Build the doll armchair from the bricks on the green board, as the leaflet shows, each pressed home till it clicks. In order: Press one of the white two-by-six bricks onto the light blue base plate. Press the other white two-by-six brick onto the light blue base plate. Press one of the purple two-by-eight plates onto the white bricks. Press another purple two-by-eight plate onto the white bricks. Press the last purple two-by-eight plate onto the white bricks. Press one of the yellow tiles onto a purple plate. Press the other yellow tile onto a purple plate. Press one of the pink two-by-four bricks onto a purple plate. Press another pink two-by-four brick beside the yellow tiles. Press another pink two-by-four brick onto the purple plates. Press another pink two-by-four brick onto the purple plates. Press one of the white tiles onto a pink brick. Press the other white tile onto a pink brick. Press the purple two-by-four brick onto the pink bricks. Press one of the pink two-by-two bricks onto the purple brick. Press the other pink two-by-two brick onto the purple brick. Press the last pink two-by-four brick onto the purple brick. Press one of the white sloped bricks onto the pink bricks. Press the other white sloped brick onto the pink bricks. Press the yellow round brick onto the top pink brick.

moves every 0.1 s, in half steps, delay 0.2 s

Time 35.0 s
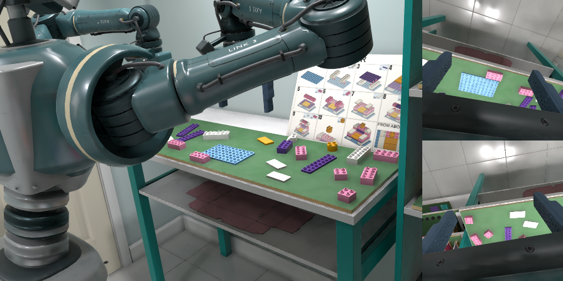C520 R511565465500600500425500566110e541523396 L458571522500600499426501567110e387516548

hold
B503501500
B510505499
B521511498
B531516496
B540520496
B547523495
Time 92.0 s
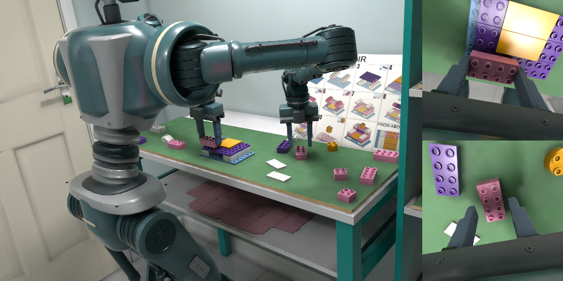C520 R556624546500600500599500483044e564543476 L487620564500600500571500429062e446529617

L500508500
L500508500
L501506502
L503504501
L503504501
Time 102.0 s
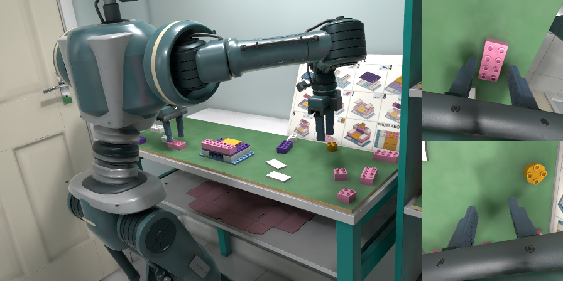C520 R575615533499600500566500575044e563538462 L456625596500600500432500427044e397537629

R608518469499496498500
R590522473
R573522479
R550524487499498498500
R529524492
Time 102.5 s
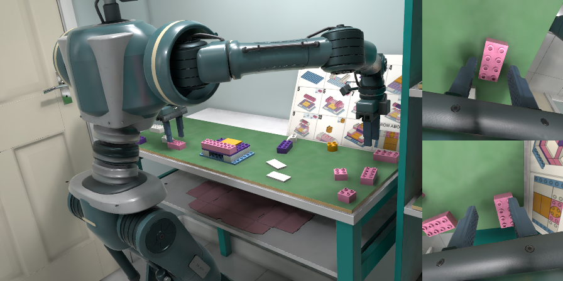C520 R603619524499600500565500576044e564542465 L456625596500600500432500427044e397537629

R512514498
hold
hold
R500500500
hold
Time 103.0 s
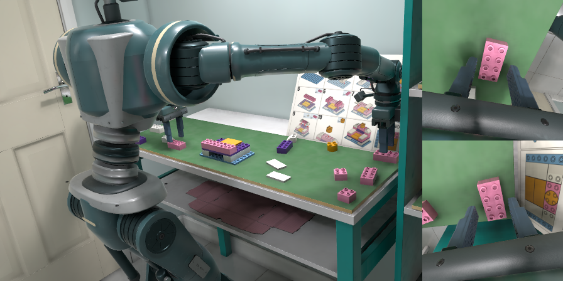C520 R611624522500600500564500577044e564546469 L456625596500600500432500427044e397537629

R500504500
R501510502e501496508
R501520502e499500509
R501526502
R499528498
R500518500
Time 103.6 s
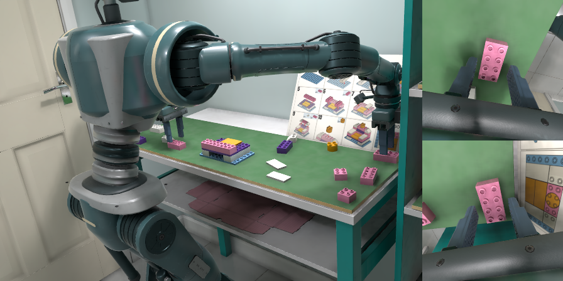C520 R611626523500600500564500577044e564546470 L456625596500600500432500427044e397538629

R498508501500500500460
R498502501500500500460
R500500500500500500460
hold
hold
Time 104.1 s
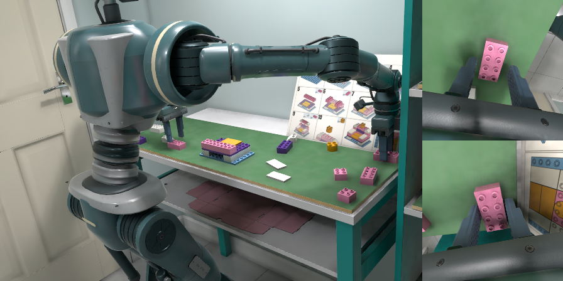C520 R611630523500600500564500577035e564548471 L456625596500600500432500427044e397538629

hold
R494492502500502500500
R487476505500506500500
R469466513500516500500
R444466521500528500500
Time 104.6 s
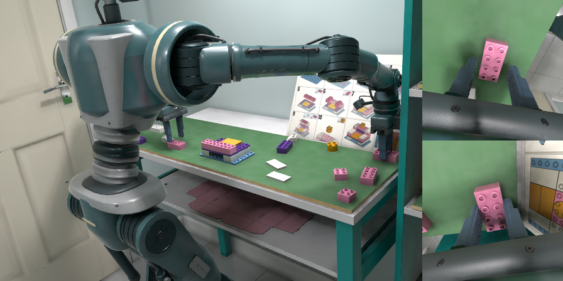C520 R610629523500600500565500576030e564547471 L456625596500600500432500427044e397538629

R421468529500538500500
R406470534500544500500
R397474540501548502500
R395478540501550502500
R396480542503552501500e500480513
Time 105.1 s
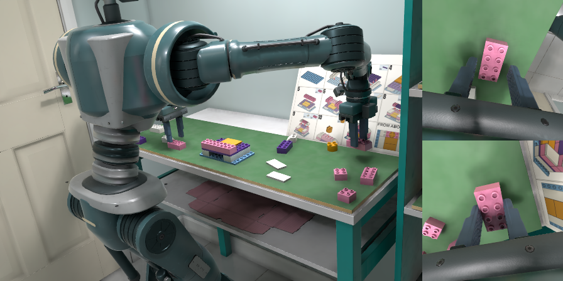C520 R594621529501600500583500556030e564541465 L456625596500600500432500427044e397538629

R396482542502552499500e501482521
R395484540500550500500e501486527
R395486540501550502500
R395488540501552502500
R394490541501552502500
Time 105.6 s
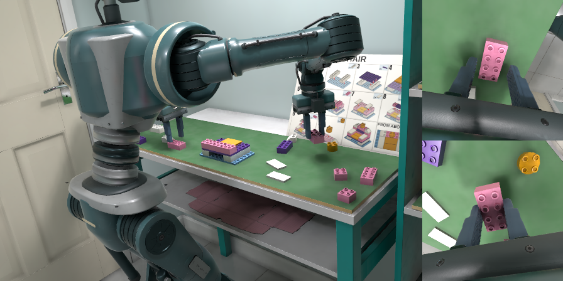C520 R563615541501600500600499508030e564536469 L456625596500600500432500427044e397538629

R394490541500552500500
R395492540500552500500e492492568
R395494540500550500500e486492577
R397498540501550502500e482498578
R407500536501546502500e477502575
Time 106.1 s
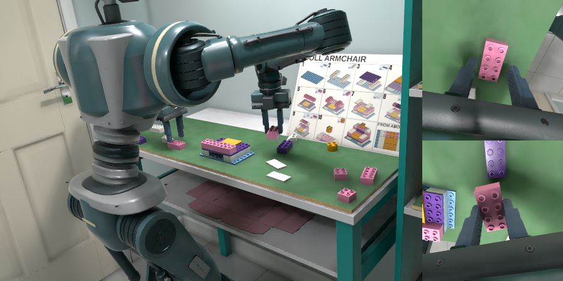C520 R537612551501600500594499465030e563535484 L456625596500600500432500427044e397538629

R419504530500538500500
R440508523500530500500
R461512516503520501500
R477512508501512502500
L500500500
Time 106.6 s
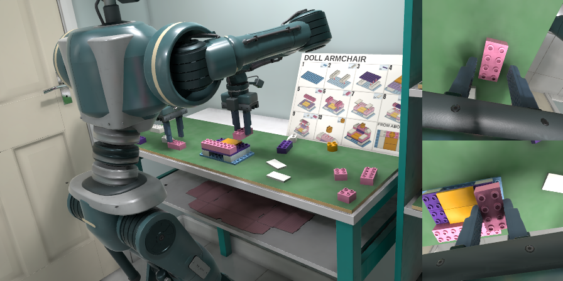C520 R512613560500600500573500431030e557535503 L456625596500600500432500427044e397538629

R498502501
hold
hold
R502506499
R501514497
R499518498502498499500
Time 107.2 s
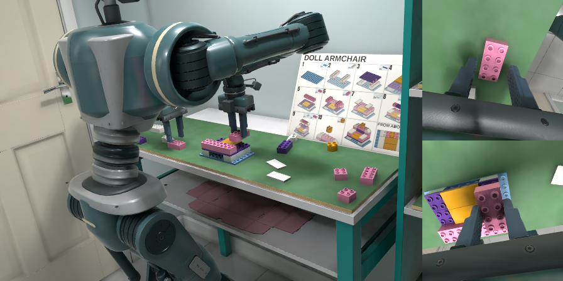C520 R510615560500600500570500429030e556536505 L456625596500600500432500427044e397538629

R499518498
R497516497500500500500
R497514497
R497512499
R499508498
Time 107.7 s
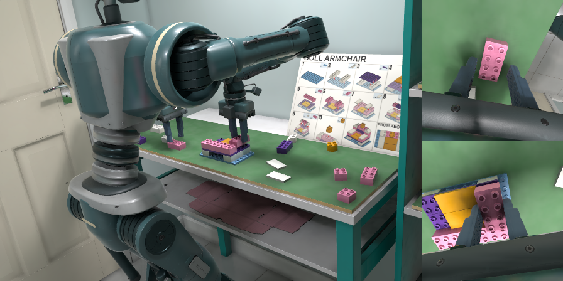C520 R510619560500600500571500429030e556539505 L456625596500600500432500427044e397538629

R498504501
R498504501
R498504501
R500508500
R500516500
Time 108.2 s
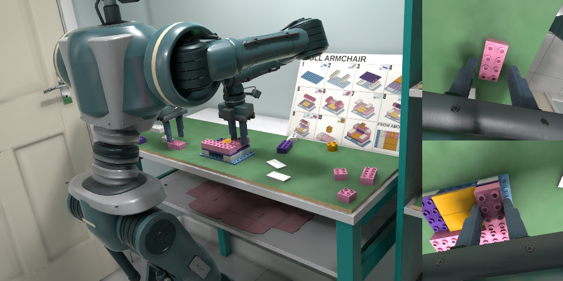C520 R510621560500600500571500429030e556540506 L456625596500600500432500427044e397538629

R500526500
R500532500
R500534500
hold
hold
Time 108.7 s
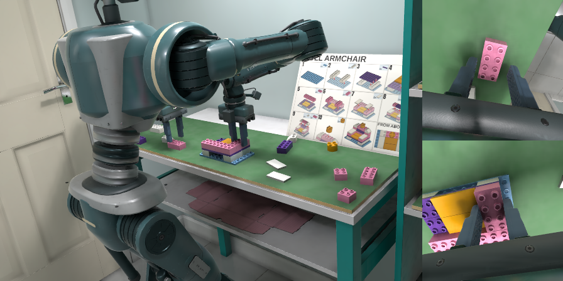C520 R510622560500600500571500429030e556541506 L456625595500600500432500427044e397538629

R500518500
R500504500
R500500500
hold
hold
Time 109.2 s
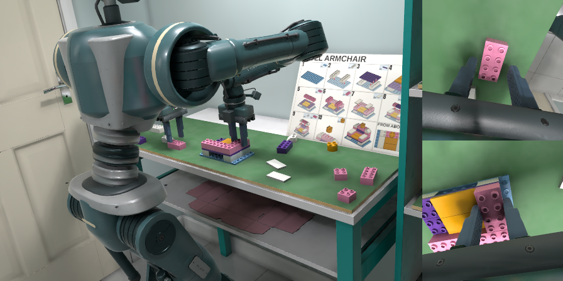C520 R510622560500600500571500429030e556541506 L456625596500600500432500427044e397538629

hold
L500506500
L501514502
L501524502
L500530500
L498524501
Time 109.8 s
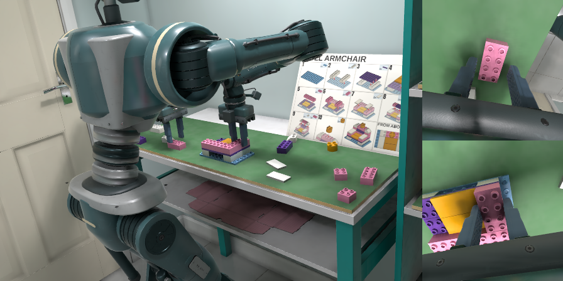C520 R510622560500600500571500429030e556541506 L456626596500600500432500427044e397538629

R500500500500500500510 L500512500500500500460
R500500500500500500507 L500504500500500500460
L500500500500500500460
L500500500
R500498500 L502496499
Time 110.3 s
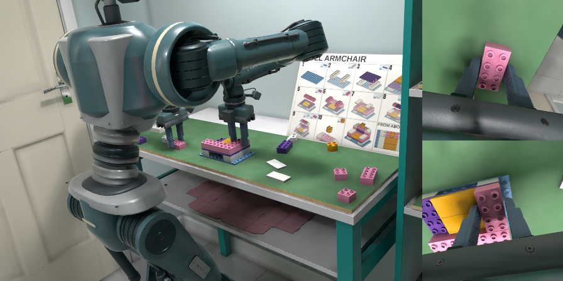C520 R510622560500600500571500429037e556541506 L456631596500600500432500427031e398541629

R500480500 L509480495500492500500
R501462497500498500507 L519462489500478500500
R507462485500486500500e509470482 L536456481502458499500e534478501
R514472468500470500500 L552456474502438499500e556480502
R527484448498452501500 L564460470500426500500e569488497
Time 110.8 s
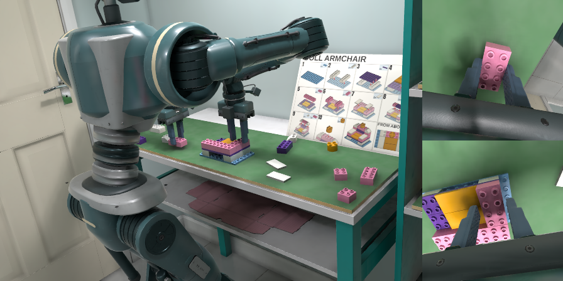C520 R510618560500600500571500430043e556539505 L458627595500600500437500422030e399540629

R535496431498438501500 L567466466500422500500e574496494
R538504419500430500500 L569468466500422500500e571496492
R540508419500424500500 L568472464499420498500e575494485
R539516417498422501500 L568480464499420498500
R541520416498424501500 L567486466499422498500
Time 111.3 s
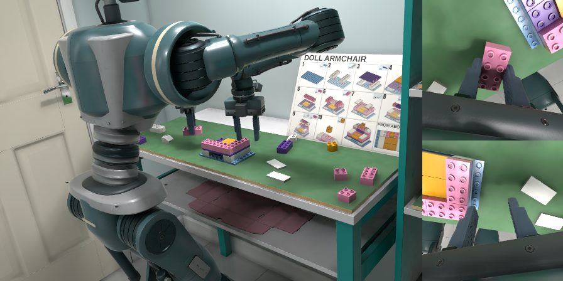C520 R516614547500600500593500463044e562534489 L473617587499600500492500400030e417536628

R540522419500426500500 L559492469500430500500
R536530420500428500500 L548502475500442500500
R533534429498436501500 L535512484501460497500
R527534444498448501500e490532427 L520518491501474497500
R517534463500464500500e488534447 L509514495
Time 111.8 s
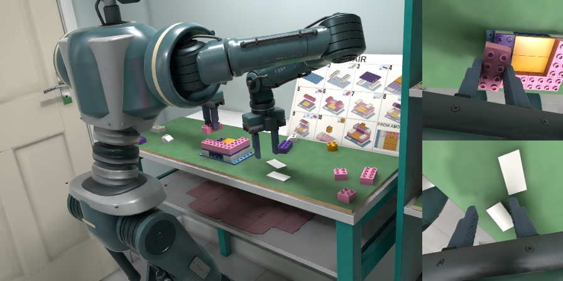C520 R527619524500600501595500532044e563536462 L490613578499600500558500418030e435537623

R511532477500480500500e493524473 L503504497500496500500
R505520490500490500500
hold
hold
hold
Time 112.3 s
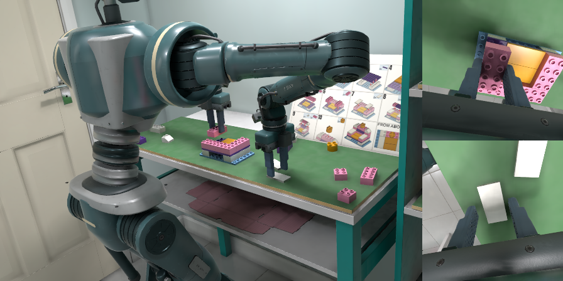C520 R533628513500600500577500564044e561542450 L494616576500600500571500429030e438539622

L501508502
L501514502
L499518498
L497518497
L497516497
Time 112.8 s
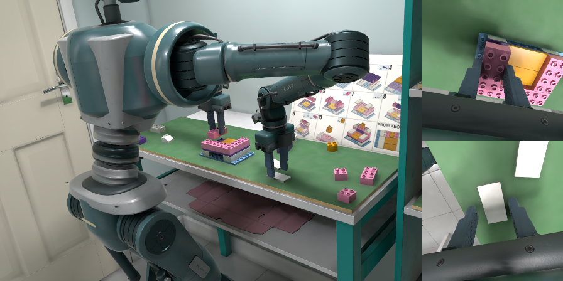C520 R533628513500600500577500564044e561542450 L494618576500600500571500429030e438539622

L497514499
L499512498
L499508498
L499504498
L501504497
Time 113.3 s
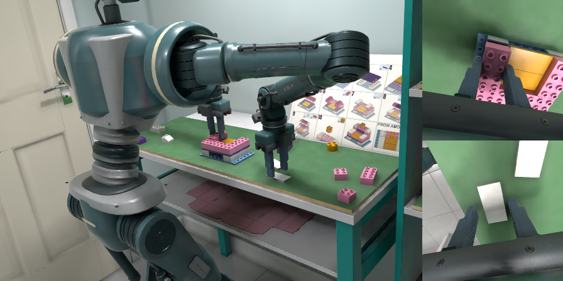C520 R533628513500600500577500564044e561542450 L493622576500600500571500429030e439542622

L501504497
L500508500
L500516500
L500524500
L500532500500502500500
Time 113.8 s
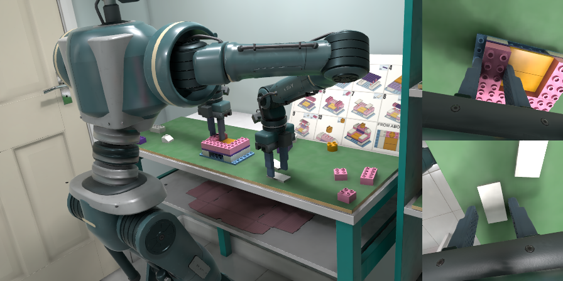C520 R533628513500600500577500564044e561542450 L493623576500600500571500429030e439543622

L500534500
L500534500
L500532500
L500518500
L500504500
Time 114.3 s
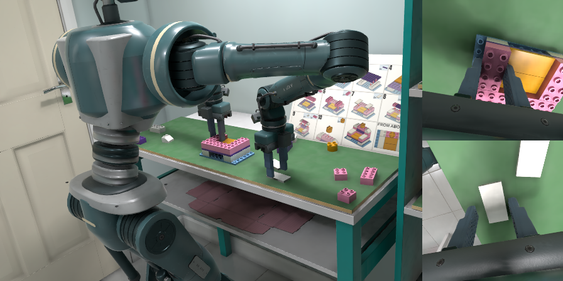C520 R532628513500600501577500564044e561542451 L494623576501600501570500429030e439543621

L500500500
hold
hold
hold
R502506499
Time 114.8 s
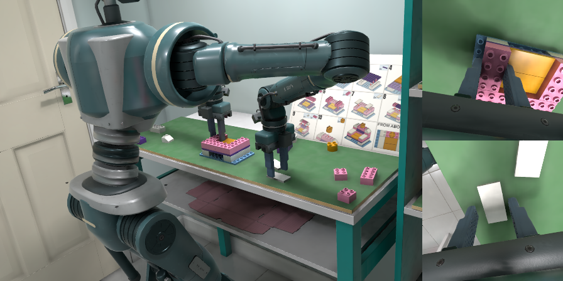C520 R533628513500600500577500564044e561543450 L494623576500600500570500429030e439543622

R503512501
R501514502
R500512500
R499510498
R500508500500502500460 L500500500498500501510
R500504500500502500460 L500500500498500501507
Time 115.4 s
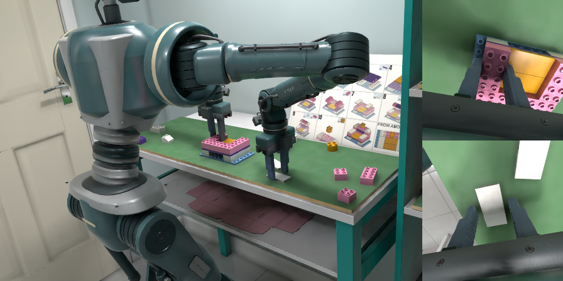C520 R533631513500600500577500564044e561543451 L494623576500600500570500429030e439543622

R500502500500500500460
R500500500500500500467
hold
hold
R501498502 L500498500
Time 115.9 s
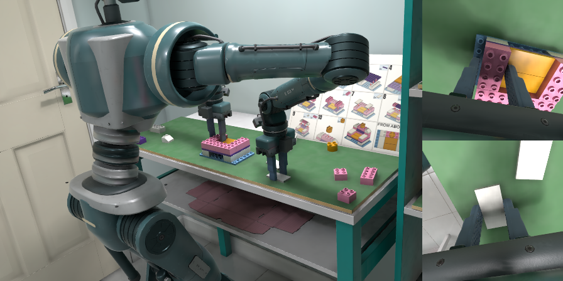C520 R533632513500600500577500563030e561544452 L494623576500600500570500429037e439543622

R496482508500504500500 L500480500
R489462517500510500500 L496462501500502500507
R475452538500524500500 L483462512500514500500e478470510
R463452559499540498500 L467472528500528500500
R454458575497550499500 L446482546500544500500
R448462583498554501500e509490611 L428488561501556502500
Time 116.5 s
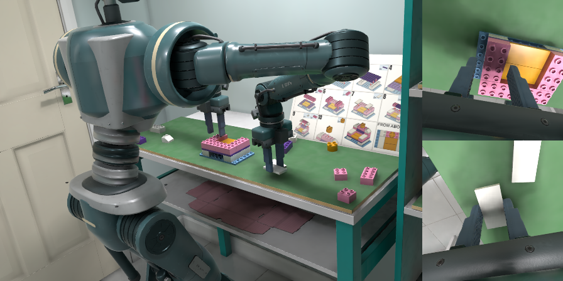C520 R530625517500600501583500556030e562542455 L492617577500600500567500426044e437539623

R445468587500558500500e501490612 L419496566501564502500
R445472587502558499500e491496609 L418502569500568500500
R445478587502558499500e484500607 L415508572498570501500
R446480588502560499500e476500603 L415510572499570503500
R446484588500560500500e469502600 L418516569501570502500
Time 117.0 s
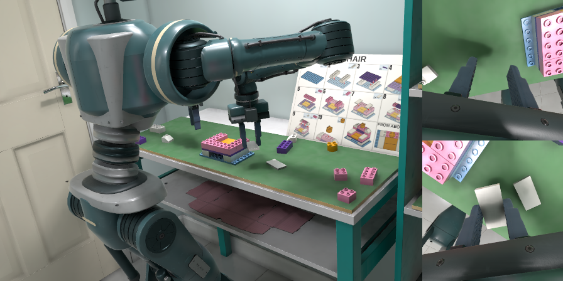C520 R517615539500600500600500509030e563540484 L473615593500600500521500402044e412535629

R446488588500560500500e461506596 L421522565501568502500
R447492586502558499500e456506587 L429526558500558500500
R448498581502554499500e455508577 L442530547500548500500
R455508571502548499500e455512566 L462532532501534502500
R465516557502540499500e461512552 L479530518501518502500
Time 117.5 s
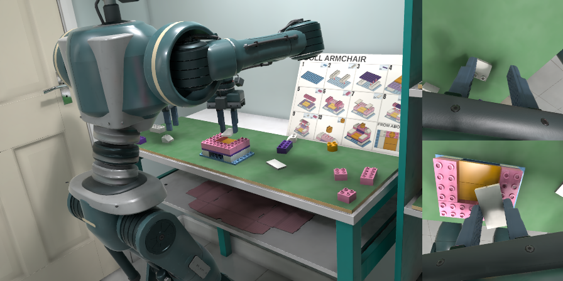C520 R502611563500600499589499455030e553541511 L452619611500600500461500408044e383537626

R480522539503526501500 L493518509500508500500
R488524521503514501500 L497506503
R494516508
hold
hold
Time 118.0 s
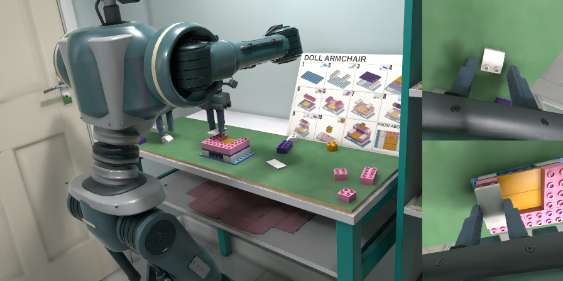C520 R493615576500600500571500429030e544545523 L446625616500600500445500416044e378539625

R502500499
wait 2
R500504500
R501508497
R499510498
R500508500
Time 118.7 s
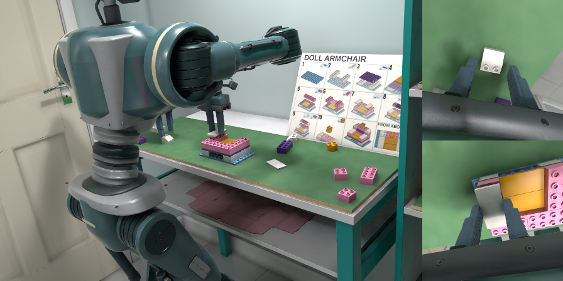C520 R493616577500600501571501429030e544545523 L446625616500600500445500416044e378539625

R500508500
R500510500
R500516500
R500526500
R500534500
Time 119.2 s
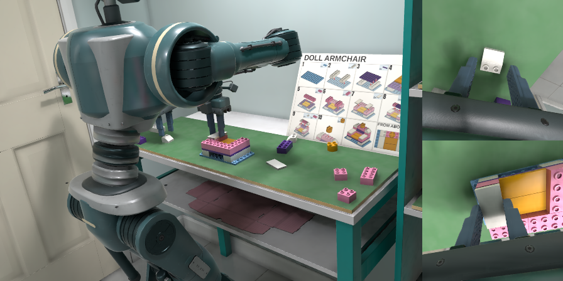C520 R493618576500600501571501429030e544546523 L446625616500600500445500416044e378539625

R500538500498500501500
hold
R499530498
R499516498
R499502498
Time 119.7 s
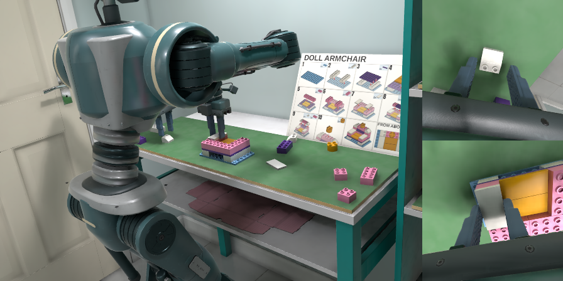C520 R493620576500600501571500429031e543547524 L446625615500600500445500416044e378539625

R500498500
hold
hold
hold
hold
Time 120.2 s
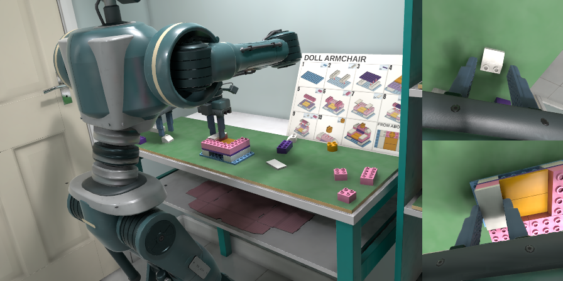C520 R493619576500600500571500429030e544547524 L446625616500600500445500416044e378540625

hold
R499498498500500500510
R499498498499500498507
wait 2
R502492499
R504476499500498500500
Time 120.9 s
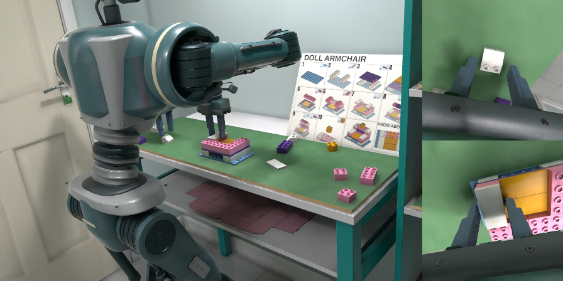C520 R493619576500600500571500429037e543547524 L446625616500600500445500416044e378539625

R514466487501488502507
R531468468500474500500
R548480450500460500500
R563490436498448501500
R571500429498440501500
